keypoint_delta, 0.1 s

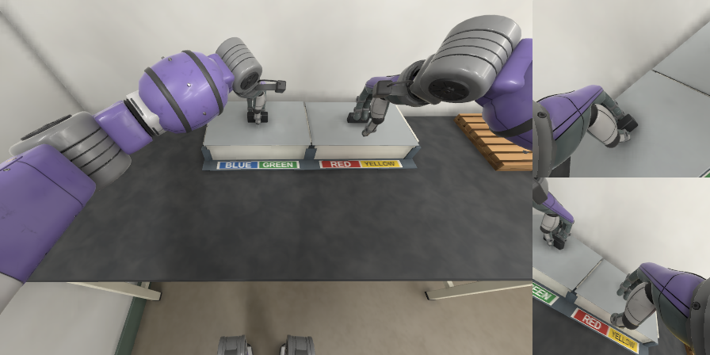R 220 304 370, 0 100 8, 0 -8 100, 35, tips 15 22 124, 22 72 125, 4 72 125, -12 73 121. L -21 381 495, 1 100 2, -14 2 -99, 12, tips 15 -30 125, 21 -58 125, 3 -56 125, -13 -53 122. Base. Head 0 54. Camera 471, 0 81 58, 100 0 0

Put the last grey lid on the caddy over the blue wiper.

R500500500500500495500500504t500500500i500501500m500500500r500499500 L500502500502500511498500488t497462483i498522490m501510495r501507497 B500500500
